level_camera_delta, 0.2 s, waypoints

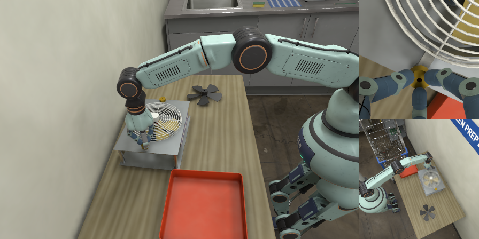R -173 624 605, -1 100 0, 98 0 -18, 15, tips 0 -15 147, 13 8 147, -13 8 146. Base. Camera 1563, -5 65 75, 100 7 0

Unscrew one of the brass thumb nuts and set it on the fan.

R500504500500499500501t500500500i498499499m498504502 B500500500
